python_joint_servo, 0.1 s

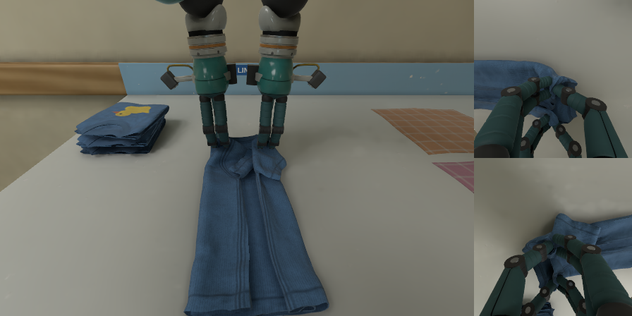R joints 100 22 -111 50 -56 66 38, 564 -57 851, -6 5 -100, -100 1 6, 0, tips 0 -8 146, 12 7 147, -12 11 146. L joints 93 21 -91 46 -73 74 40, 564 33 852, -7 -8 -99, 100 -1 -7, 0, tips 0 8 143, 12 -9 145, -12 -9 145. Torso joints 483. Base. Head 0 34. Camera 197 0 1057, 83 0 -56, 0 -100 0
right.servo_j([1.746, 0.392, -1.933, 0.867, -0.982, 1.150, 0.668])
right.gripper.move(0.000)
right.move_thumb(0.000, -0.008, 0.146)
right.move_index(0.012, 0.007, 0.147)
right.move_middle(-0.012, 0.011, 0.146)
left.servo_j([1.619, 0.370, -1.596, 0.810, -1.276, 1.283, 0.705])
left.gripper.move(0.000)
left.move_thumb(0.000, 0.008, 0.143)
left.move_index(0.012, -0.009, 0.145)
left.move_middle(-0.012, -0.009, 0.145)
torso.move(0.483)
base.move(0.000, 0.000, 0.000)
head.move(0.001, 0.599)

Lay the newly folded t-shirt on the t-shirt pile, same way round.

right.servo_j([1.763, 0.415, -1.941, 0.923, -0.993, 1.124, 0.698])
right.move_thumb(0.000, 0.014, 0.135)
right.move_index(0.012, -0.010, 0.140)
right.move_middle(-0.012, -0.004, 0.140)
left.servo_j([1.628, 0.400, -1.603, 0.878, -1.290, 1.260, 0.745])
left.move_thumb(0.000, 0.001, 0.140)
left.move_index(0.012, -0.003, 0.143)
left.move_middle(-0.012, -0.004, 0.143)
head.move(0.001, 0.597)
